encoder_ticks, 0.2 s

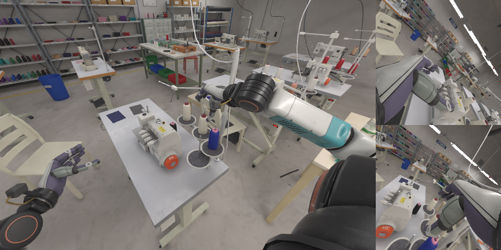R joints -24 63 32 137 36 -62 52, 437 -384 1184, 44 3 -90, 87 -26 42, 89, tips 15 -5 122, 21 99 121, 4 100 123, -12 100 120, -29 98 100. L joints 11 16 -17 106 52 -30 59, 554 22 1094, 27 -96 -9, -96 -27 4, 93, tips 15 10 122, 21 -103 119, 4 -105 123, -13 -106 119, -28 -101 98. Torso joints 546. Camera 99 -52 1468, 62 -48 -62, -61 -79 0
1777,2764,2414,3611,2458,1337,2644,89,15,-5,122,21,99,121,4,100,123,-12,100,120,-29,98,100,2172,2234,1851,3249,2637,1711,2714,93,15,10,122,21,-103,119,4,-105,123,-13,-106,119,-28,-101,98,546

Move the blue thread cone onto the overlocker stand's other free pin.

1727,2772,2434,3591,2490,1392,2531,89,15,-5,122,21,99,121,4,100,123,-12,100,120,-28,98,101,2173,2235,1851,3249,2639,1711,2714,93,15,10,122,21,-103,119,4,-105,123,-13,-106,119,-28,-101,98,546
